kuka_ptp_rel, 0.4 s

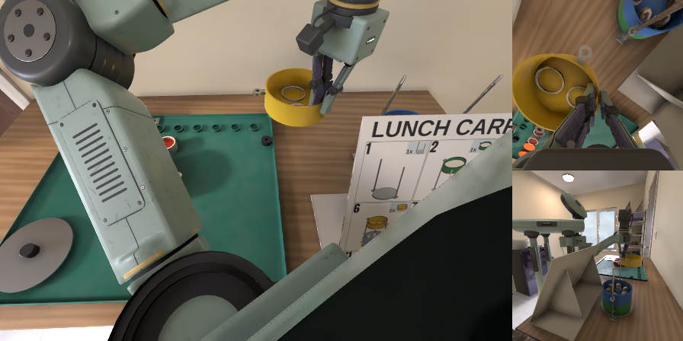R joints -5 115 62 108 55 106 150, 431 -324 179, -1 1 -100, -100 -9 1, 7. Torso joints 618. Base. Head -33 55. Camera 217 -40 436, 48 -31 -82, -54 -84 0

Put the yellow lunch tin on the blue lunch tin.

PTP_REL {A1 17.66, A2 1.59, A3 4.96, A4 -16.55, A5 4.83, A6 3.87, A7 0.86}
GRIP(0.1)
